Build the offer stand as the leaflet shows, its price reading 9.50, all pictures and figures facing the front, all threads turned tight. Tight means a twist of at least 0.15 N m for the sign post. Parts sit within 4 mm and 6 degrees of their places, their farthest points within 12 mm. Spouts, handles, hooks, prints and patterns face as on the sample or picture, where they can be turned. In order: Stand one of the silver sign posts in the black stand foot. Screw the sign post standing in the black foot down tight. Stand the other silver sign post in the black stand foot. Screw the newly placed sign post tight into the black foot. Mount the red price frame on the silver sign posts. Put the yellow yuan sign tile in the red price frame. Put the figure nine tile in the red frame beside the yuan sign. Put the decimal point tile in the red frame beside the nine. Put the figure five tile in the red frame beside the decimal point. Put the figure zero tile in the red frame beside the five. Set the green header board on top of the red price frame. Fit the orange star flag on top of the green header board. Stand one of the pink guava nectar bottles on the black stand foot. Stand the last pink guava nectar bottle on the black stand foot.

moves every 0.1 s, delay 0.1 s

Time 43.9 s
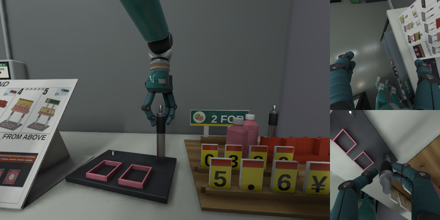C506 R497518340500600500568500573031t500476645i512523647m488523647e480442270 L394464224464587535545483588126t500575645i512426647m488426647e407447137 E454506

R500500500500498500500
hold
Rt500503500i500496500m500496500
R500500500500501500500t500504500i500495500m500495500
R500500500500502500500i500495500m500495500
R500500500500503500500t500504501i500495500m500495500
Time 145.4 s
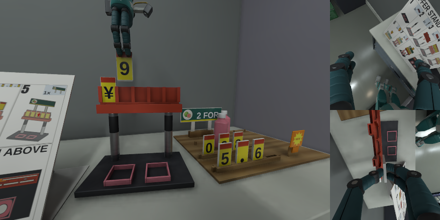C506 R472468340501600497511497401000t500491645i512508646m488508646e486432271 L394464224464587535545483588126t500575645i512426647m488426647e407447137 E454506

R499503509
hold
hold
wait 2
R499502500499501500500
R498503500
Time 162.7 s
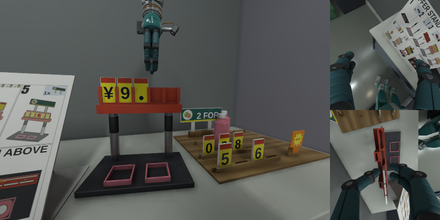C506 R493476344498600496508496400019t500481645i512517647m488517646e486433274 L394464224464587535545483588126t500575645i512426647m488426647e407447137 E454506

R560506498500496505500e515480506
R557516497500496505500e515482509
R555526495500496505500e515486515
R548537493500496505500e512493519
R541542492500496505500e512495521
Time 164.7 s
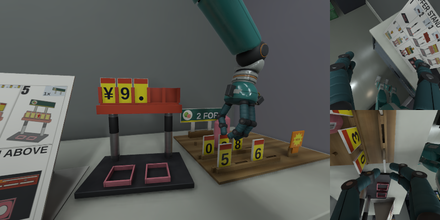C506 R548527333475597493526499403019t500481645i512518647m488517646e509428309 L394465224464587535545483588126t500575645i512426647m488426647e407448137 E454506

R495518500501499500500
R497515500
R498510500
R499505499
hold
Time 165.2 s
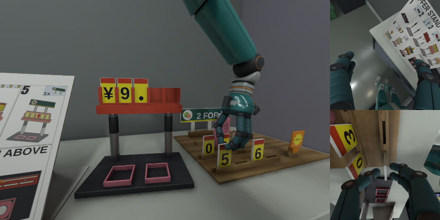C506 R546535333475597493527500404019t500481645i512518647m488517646e508432312 L394464224464587535545483588126t500575645i512426647m488426647e407448137 E454506

R500500500
hold
Rt500503500i500496500m500496500
Rt500504500i500495500
Ri500495500m500496500
Rt500504501i500495500m500495500
Rt500504501i500495500m500495500
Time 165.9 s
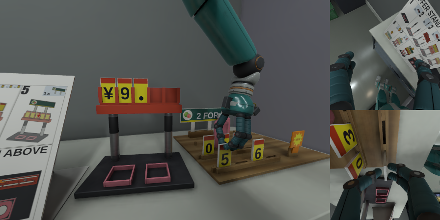C506 R546535333475597493527500404012t500485645i512513647m488514646e508432312 L394465224464587535545483588126t500575645i512426647m488426647e407448137 E454506

Rt500504500i500495500
Rt500505500i500494500m500495500
Rt500506500i500494500m500495500
Rt500501500i500499500m500495500
Rt500504498i500497498m500498499
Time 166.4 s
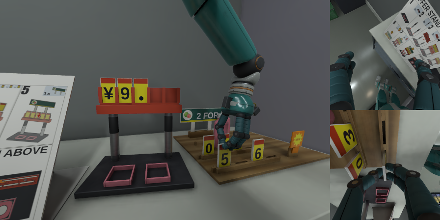C506 R546535333475597493527500404002t500489647i512508648m488508647e508432312 L394465224464587535545483588126t500575645i512426647m488426647e407448137 E454506

Rt500509495i500493496m500495497
Rt500514493i500489495m500492495
Rm500491495
hold
hold
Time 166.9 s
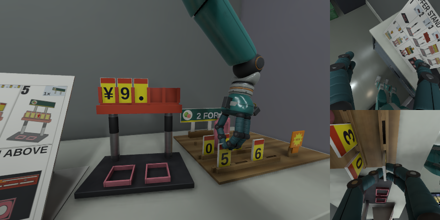C506 R546535333475597493527500404000t500490645i512507647m488508646e508432312 L394465224464587535545483588126t500575645i512426647m488426647e407448137 E454506

R500491500
R499481501
R495470502
R491462503
R481455503500502500500
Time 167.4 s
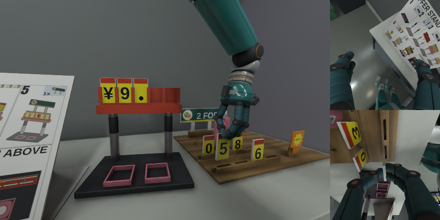C506 R544523334475597493527500404000t500490645i512507647m488508646e506426304 L394464224464587535545483588126t500575645i512426647m488426647e407448137 E454506

R472450502499503500500
R465448498499503500500
R462450493499504500500
R462453489498504500500
R461453488498504500500
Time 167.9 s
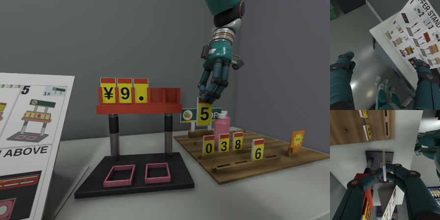C506 R528498332476597494520499402000t500490645i512507647m488508646e498421284 L394465224464587535545483588126t500575645i512426647m488426647e407448137 E454506

R459454489499504501500e493497458
R458456491499504501500e497498467
R458457497498503501500e498499477
R459459506499503501500
R465471519499503501500
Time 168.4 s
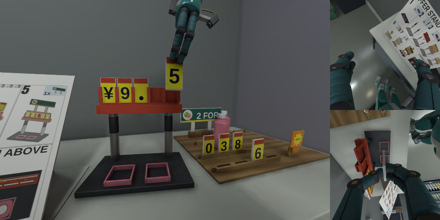C506 R506473328476597494514497401000t500490645i512507647m488508646e494420263 L394464224464586535545483588126t500575645i512426647m488426647e407448137 E454506

R472482529
R483495532
R493506530
R498509522
R499506514
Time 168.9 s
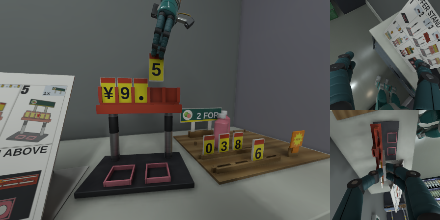C506 R496468343475597493512496401000t500490645i512507647m488508646e494422274 L394464224464587535545483588126t500575645i512426647m488426647e407447137 E454506

R500503507
hold
R500500500
hold
R500500500500501500500
R499501500
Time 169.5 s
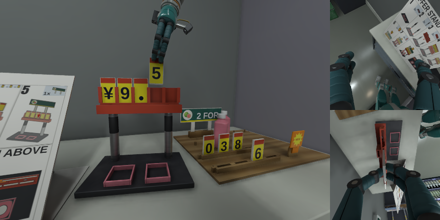C506 R495469346475597494511496401000t500490645i512507647m488508646e494422278 L394464224464587535545483588126t500575645i512426647m488426647e407448137 E454506

R499503499501501500500
R499505499501502500500
R500505499501502500500
R500505500
R500505500
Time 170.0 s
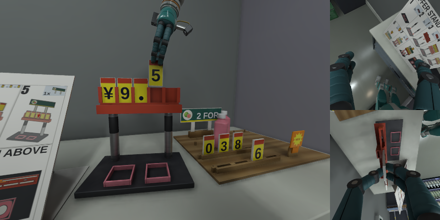C506 R495471345475597496508498400000t500490645i512507647m488508646e493423276 L394464224464587535545483588126t500575645i512426647m488426647e407448137 E454506

R500505500
R500505500
R500504500
R500503500
hold
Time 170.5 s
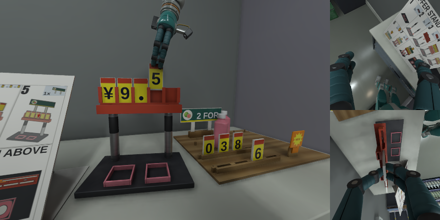C506 R495474345475597496509498400000t500490645i512507647m488508646e492424276 L394464224464587535545483588126t500575645i512426647m488426647e407448137 E454506

hold
R500500500
hold
R500501500
R500506500
R500513500e499501500
R500517500
R500518500
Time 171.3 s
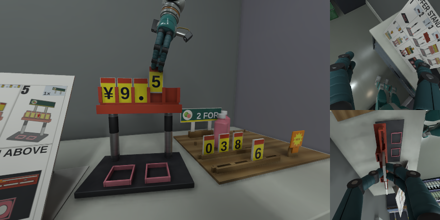C506 R495477346475597496509498400000t500490645i512507647m488508646e492425276 L394464224464587535545483588126t500575645i512426647m488426647e407447137 E454506

R500516500
R500515499i500489495m500491497
R501511499
R500507500
R500504500
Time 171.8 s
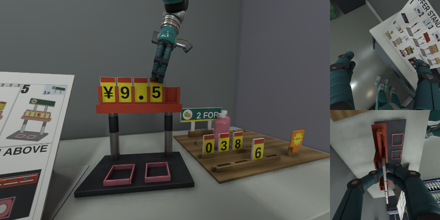C506 R495485345474597496509498400000t500490645i512507647m488508646e489428277 L394464224464587535545483588126t500575645i512426647m488426647e407447137 E454506

R500503500
hold
hold
R500502500t500506497i500494498m500495498
R501501500t500499500i500499500m500499500
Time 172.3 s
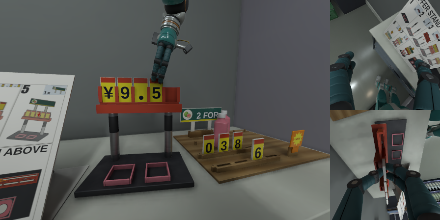C506 R495485345474597496509498400000t500490645i512507646m488508646e489428277 L394464224464587535545483588126t500575645i512426647m488426647e407447137 E454506

Rt500499500i500502500m500502500
R501500500t500498500i500503500m500503500
R502494501t500497500i500504500m500504500
R504486501t500494500i500508500m500507500
R504483501
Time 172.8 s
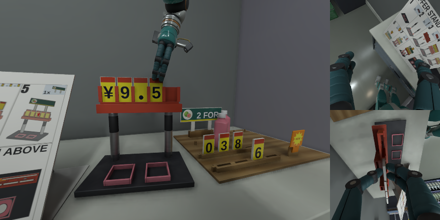C506 R496482346475597496509498400009t500486645i512511647m488512647e490426277 L394464224464587535545483588126t500575645i512426647m488426647e407447137 E454506

R504486500t500497500
R502493500
hold
hold
R500500500
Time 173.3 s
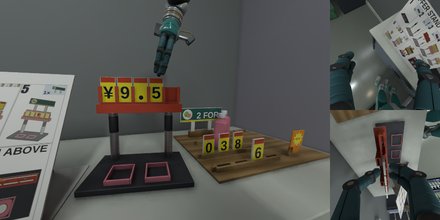C506 R497479346475597496509498400017t500483645i512517647m488516647e491425277 L394464224464587535545483588126t500575645i512426647m488426647e407447137 E454506

R502499500t500499500i500501500m500501500
R510498501
R522498503500499500500
R539500505500498500500
R553505506500497500500e518486519
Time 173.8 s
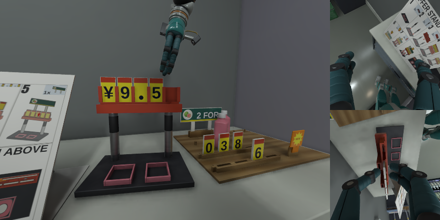C506 R504478346475597495510498401019t500482645i512517647m488517647e493424279 L394464224464587535545483588126t500575645i512426647m488426647e407447137 E454506

R557518505501496500500e519489523
R555533504501495500500e517495527
R545548504500495499500e513505532
R534555504501495499500
R527559504501495499500
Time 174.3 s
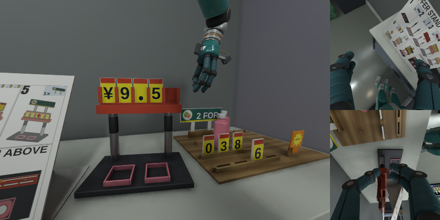C506 R531495349474596494518499402019t500482645i512517647m488517647e503421293 L394464224464587535545483588126t500575645i512426647m488426647e407448137 E454506

R523558504501495500500
R519550504501496500500
R516541505
R512528504501499499500
R508517502
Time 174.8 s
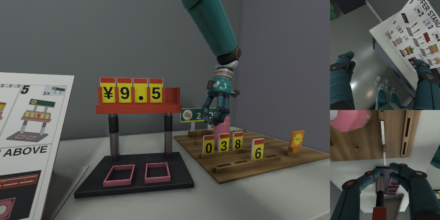C506 R542522351475596493525500403019t500482645i512517647m488517647e508431310 L394464224464587535545483588126t500575645i512426647m488426647e407447137 E454506

R503507501
R501502500500500500500
R500500500
hold
R499501500
R499505500
R498511499
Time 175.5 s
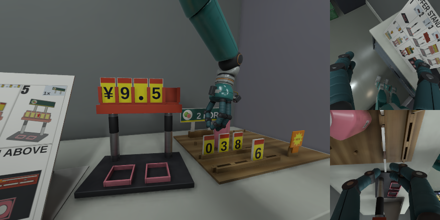C506 R544525352475597494526500403019t500482645i512517647m488517647e509433313 L394464224464587535545483588126t500575645i512426647m488426647e407447137 E454506

R496517499
R495520499
R497516499e500507505
R498510500e501502503
R499505500
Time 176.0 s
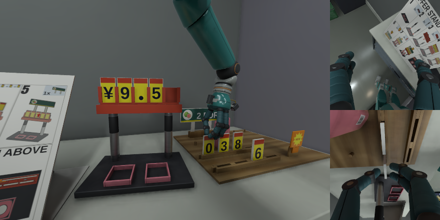C506 R542533351475597493526500403019t500482645i512517647m488517647e508437316 L394464224464587535545483588126t500575645i512426647m488426647e407447137 E454506

hold
hold
hold
Rt500504500i500495500m500496500
Rt500505500m500495500
Ri500495500m500495500
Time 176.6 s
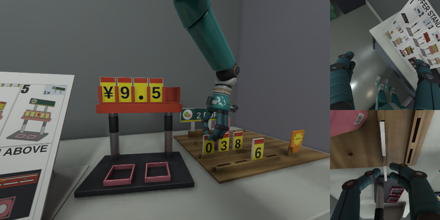C506 R541534351475597494526500403016t500483645i512516647m488516647e508437316 L394464224464587535545483588126t500575645i512426647m488426647e407447137 E454506

Rt500505500i500494500m500495500
Rt500505500i500495500m500495500
Rt500505500i500494500m500495500
Rt500505500i500494500m500495500
Rt500502499i500498499m500498499
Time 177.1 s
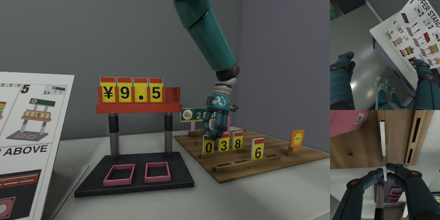C506 R541534351475597494526500403003t500489646i512509647m488510647e508437316 L394464224464587535545483588126t500575645i512426647m488426647e407447137 E454506

Rt500507496i500495497m500495497
Rt500511494i500491495m500492496
Rt500513493i500490495m500490495
Rt500512494m500491496
hold
hold
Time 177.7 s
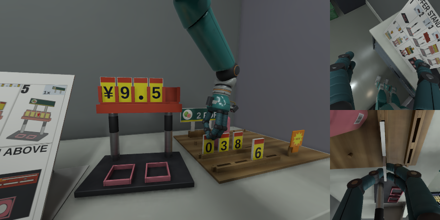C506 R541534351475597493526500403000t500491645i512508646m488508646e508437316 L394464224464587535545483588126t500575645i512426647m488426647e407447137 E454506

R500491500
R499480500
R497467497
R494457493500501500500
R489448486499502500500
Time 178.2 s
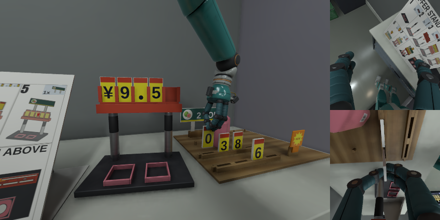C506 R541524350475597494525500403000t500491645i512508646m488508646e507432312 L394464224464587535545483588126t500575645i512426647m488426647e407447137 E454506

R484443481499503500500
R479442478499504500500
R476444478499505500500
R473445479499505500500
R470446481499504500500e492489455
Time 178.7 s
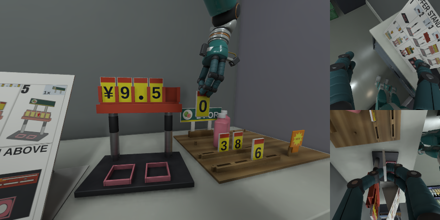C506 R530493340475597495518500402000t500491645i512508646m488508646e501420289 L394464224464587535545483588126t500575645i512426647m488426647e407447137 E454506

R466447486499503500500e496491461
R464450492499503501500
R464462502499503501500
R468473513
R480491523499501500500
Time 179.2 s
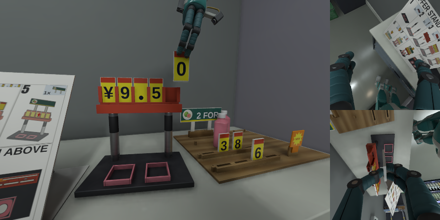C506 R512467336475597496511499401000t500491645i512508646m488508646e497417271 L394464224464587535545483588126t500575645i512426647m488426647e407447137 E454506

R491505528
R497510524500500501500
R499507516
R500503507
R500501502
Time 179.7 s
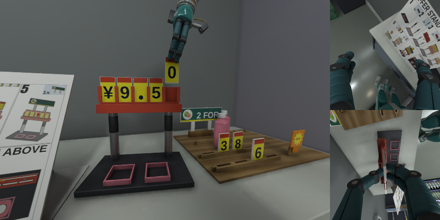C506 R508469347475597495511498401000t500491645i512508646m488508646e497419280 L394464224464587535545483588126t500575645i512426647m488426647e407447137 E454506

hold
hold
hold
R499502500
R498504500499500500500
R498505500
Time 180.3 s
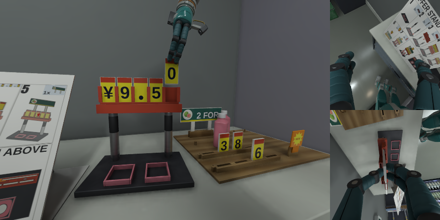C506 R508470347475597495511498401000t500491645i512508646m488508646e497420280 L394464224464587535545483588126t500575645i512426647m488426647e407447137 E454506

R499504500498500500500
R499504500
R500505500
R500505500
R500505500
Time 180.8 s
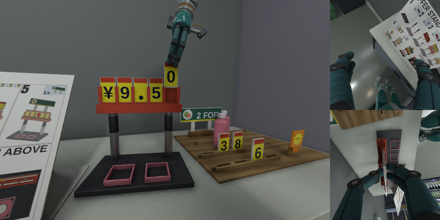C506 R507472347475596493511496401000t500491645i512508646m488508646e497421282 L394464224464587535545483588126t500575645i512426647m488426647e407447137 E454506

R500505500
R500504500
hold
hold
hold
R500507500
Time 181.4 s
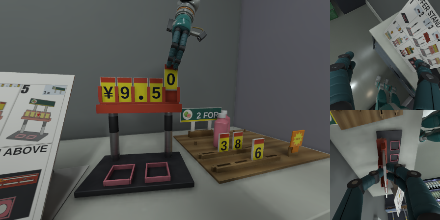C506 R507474347475596493511496401000t500491645i512508646m488508646e496421282 L394464224464587535545483588126t500575645i512426647m488426647e407447137 E454506

R500513500
R500517500e497503499
R500518500
R500517500
R500515500500500499500
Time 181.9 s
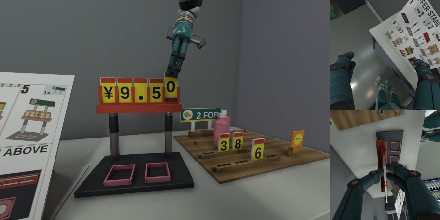C506 R507482347474596493511496401000t500491645i512508646m488508646e494424282 L394464224464587535545483588126t500575645i512426647m488426647e407447137 E454506

R500511500
R500507500
hold
R500503500
hold
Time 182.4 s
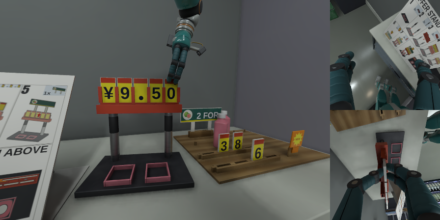C506 R507486347475597494511496401000t500491644i512508646m488508646e493425283 L394464224464587535545483588126t500575645i512426647m488426647e407447137 E454506

R500503500
Rt500508497i500492497m500493498
Rt500503499i500497499m500498499
R500502500t500499500i500501500m500501500
Rt500498500i500502500m500502500
R500500500t500497500i500503500m500503500
R502493500t500496500i500504500m500504500
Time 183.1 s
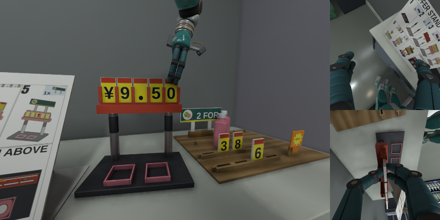C506 R507486347475597493511496401004t500489645i512510646m488510646e493425283 L394464224464587535545483588126t500575645i512426647m488426647e407447137 E454506

R504485501t500494500i500506500m500506500
R504483501
R504486501
R502493501
hold
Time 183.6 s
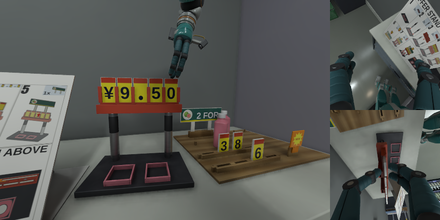C506 R509480347475597493511496401016t500483645i512516646m488516646e495423283 L394464224464586535545483588126t500575645i512426647m488426647e407447137 E454506

Rt500500501
hold
R502500501t500499500i500501500m500501500
R508497505500505499500t500499500
R516494511499513497500
R524493518498522494500
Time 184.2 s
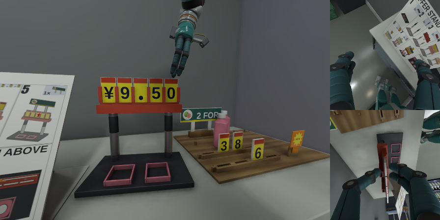C506 R510478349476597494508496400018t500482645i512517646m488517646e496423284 L394464224464587535545483588126t500575645i512426647m488426647e407447137 E454506

R530494524497528492500
R530497525496532492500
R525500523495533493500e507510526
R522503521494532494500
R521505521493532494500
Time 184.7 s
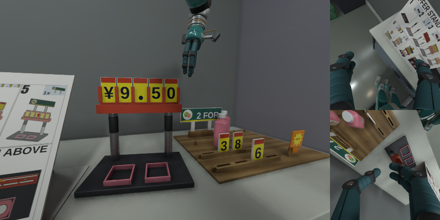C506 R526476361487599497451491413018t500482645i512517646m488517646e500428299 L394464224464587535545483588126t500575645i512426647m488426647e407447137 E454506

R520508522492533495500
R518509521492533496500e520506528
R518510521492533497500e524502525
R517511520492533498500e527502525
R516513519491533500500e530502524
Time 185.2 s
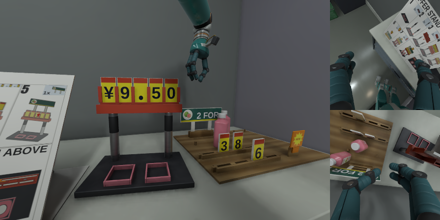C506 R537481373491599488409486460018t500482645i512517646m488517646e511433315 L394464224464587535545483588126t500575645i512426647m488426647e407447137 E454506

R515513519491533501500e532503523
R515514520491533502500e532509524
R514515520492533503500e534508523
R514516520492533504500e533510519
R515516520493533504500e532513520
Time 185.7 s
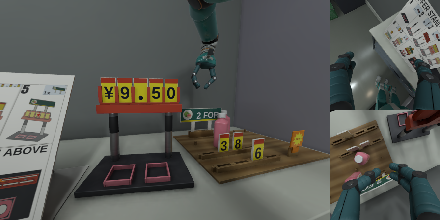C506 R544487382479596480403482517018t500482645i512517646m488517646e526436326 L394464224464587535545483588126t500575645i512426647m488426647e407447137 E454506

R516517521493533505500
R516519521494533507500
R517520522495533508500
R517521523496533508500
R517522524497531507500
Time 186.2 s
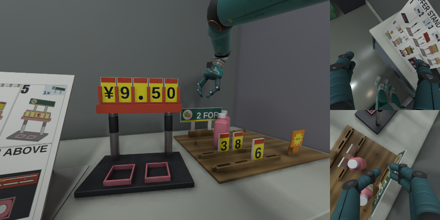C506 R553498395456589489439479576018t500482645i512517646m488517646e546446336 L394464224464587535545483588126t500575645i512426647m488426647e407447137 E454506

R517521524498527507500
R514516519499520505500
R509510512500512503500
R503505506500506502500
hold
